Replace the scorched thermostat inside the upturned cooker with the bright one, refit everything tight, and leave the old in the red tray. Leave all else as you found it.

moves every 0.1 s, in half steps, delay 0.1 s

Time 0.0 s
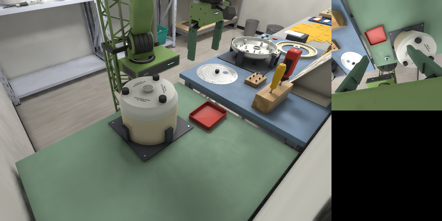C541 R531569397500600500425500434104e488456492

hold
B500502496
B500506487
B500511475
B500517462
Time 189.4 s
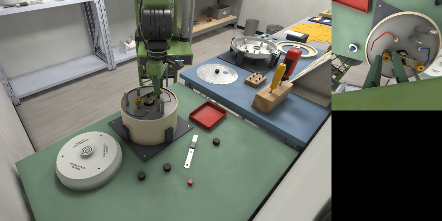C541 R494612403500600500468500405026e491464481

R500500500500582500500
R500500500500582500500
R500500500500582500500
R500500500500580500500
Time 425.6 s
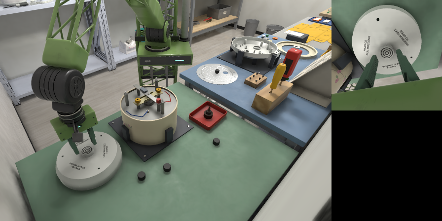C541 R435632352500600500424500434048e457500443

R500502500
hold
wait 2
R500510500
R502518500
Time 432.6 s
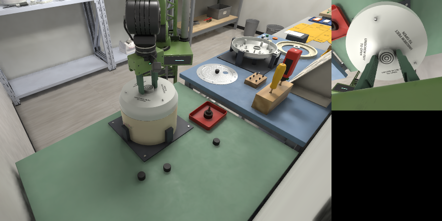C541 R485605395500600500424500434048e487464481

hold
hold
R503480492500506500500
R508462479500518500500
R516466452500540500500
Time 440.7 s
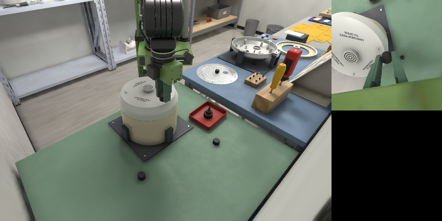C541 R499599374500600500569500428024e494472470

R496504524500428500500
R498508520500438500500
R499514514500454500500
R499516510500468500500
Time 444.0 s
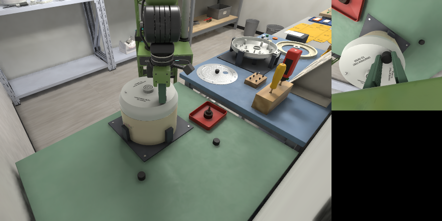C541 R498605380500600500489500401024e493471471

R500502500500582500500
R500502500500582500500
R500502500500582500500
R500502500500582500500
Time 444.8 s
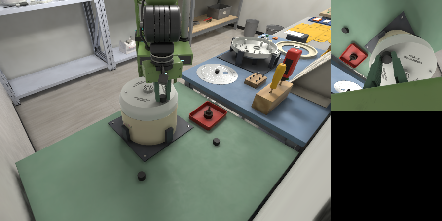C541 R498605380500600500403500477024e493470471

R500502500500582500500
R500502500500582500500
R500502500500582500500
R500502500500580500500
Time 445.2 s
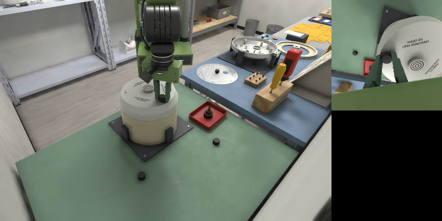C541 R498605380500600500408500538024e493470471

R500502500500580500500
R500502500500582500500
R500502500500582500500
R500502500500582500500
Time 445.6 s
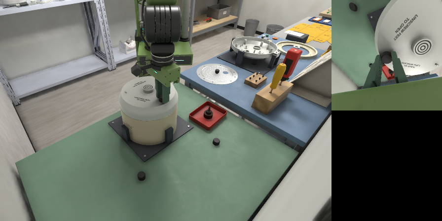C541 R498605380500600500447500585024e494470471

R500502500500580500500
R500502500500580500500
R500502500500582500500
R500502500500582500500
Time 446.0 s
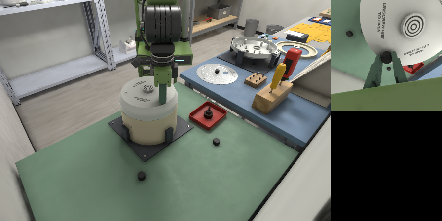C541 R498605380500600500506500600024e494470471

R500502500500582500500
R500502500500580500500
R500502500500580500500
R500502500500582500500
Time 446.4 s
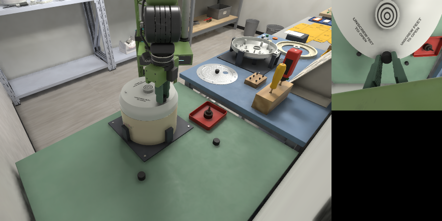C541 R498605380500600500562500578024e494471471

R500502500500582500500
R500502500500562500500
R500502500500530500500
hold
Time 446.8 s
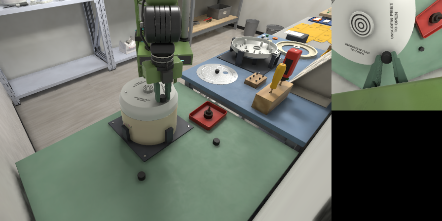C541 R498605380500600500594500533024e494471471

hold
R500502500500488500510
R500502500500472500509
R500500500500448500500
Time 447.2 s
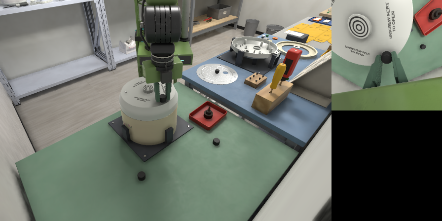C541 R498605380500600500595500532027e494471471

R500498500500428500500
R500498500500420500500
R500500500500418500500
R500500500500418500500
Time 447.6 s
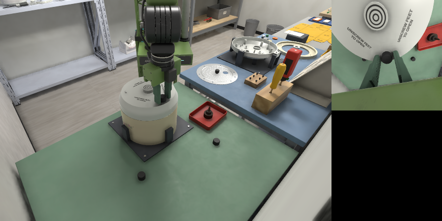C541 R498605380500600500569500573033e494471471

R500500500500418500500
R500500500500418500500
R500500500500418500500
R500500500500418500500
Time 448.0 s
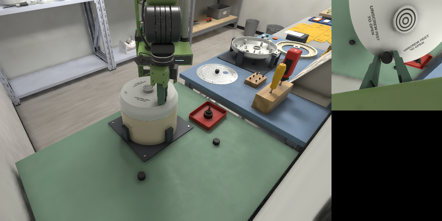C541 R498605380500600500513500599033e494470471

R500500500500418500500
R500500500500418500500
R500500500500418500500
R500500500500418500500
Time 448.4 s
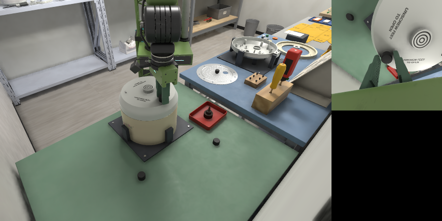C541 R498605380500600500453500588033e494470471

R500500500502418500500
R500500500502418500500
R500500500500418500500
R500500500500418500500
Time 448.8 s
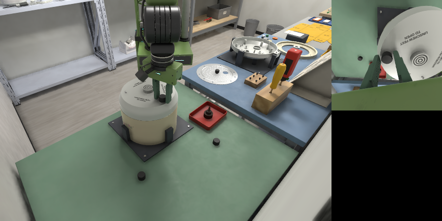C541 R498605380500600500410500544033e493471471

R500500500500418500500
R500502500500418500500
R500500500500418500500
R500500500500418500500
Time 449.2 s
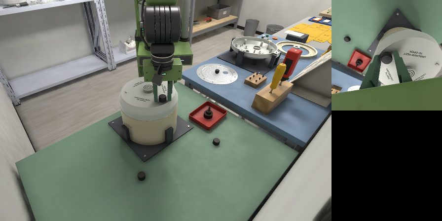C541 R498605380500600500402500483033e493471471

R500500500500418500500
R500500500500418500500
R500500500500418500500
R500500500500418500500
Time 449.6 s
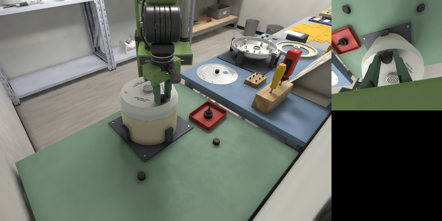C541 R498605380500600500430500428033e493471471

R500500500500418500500
R500500500500418500500
R500500500500418500500
R500500500500418500500
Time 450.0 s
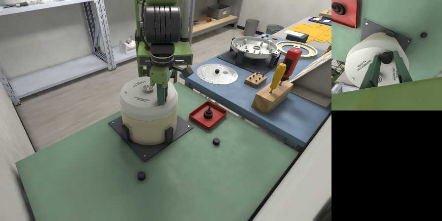C541 R498605380500600500486500401033e493471471

R500500500500418500500
R500500500500418500500
R500500500500418500500
R500500500500418500500
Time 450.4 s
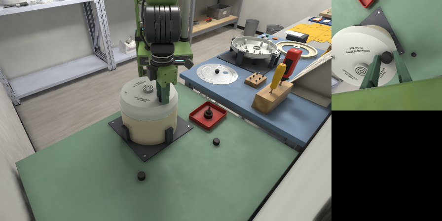C541 R498605380500600500546500411033e493471471

R500500500500418500500
R500500500500418500500
R500500500500418500500
R500498500500440500500
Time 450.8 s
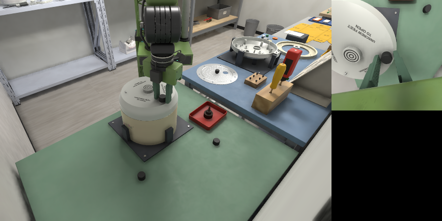C541 R498605380500600500589500455033e494471471

R500500500500474500500
hold
hold
R500500500500500500485
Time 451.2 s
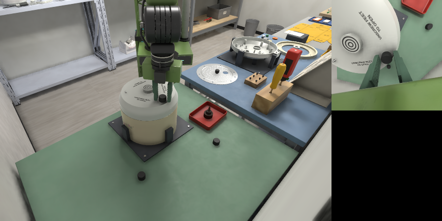C541 R498605380500600500598500481033e494471471

hold
hold
hold
hold
